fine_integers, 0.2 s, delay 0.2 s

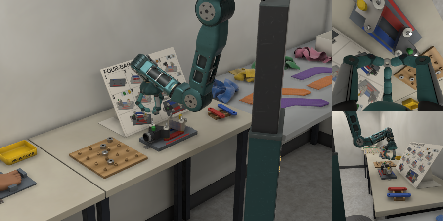R 352 -176 113, 1 0 -100, 36 93 1, 17, tips 0 -18 136, 14 8 136, -14 8 136. Base. Camera -185 1736 1052, 22 -88 -42, -97 -24 -1
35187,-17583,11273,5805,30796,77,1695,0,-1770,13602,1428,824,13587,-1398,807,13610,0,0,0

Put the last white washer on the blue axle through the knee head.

29282,-22649,12258,8101,30346,-81,195,0,-1613,13499,1099,665,13403,-1067,647,13408,12,0,1
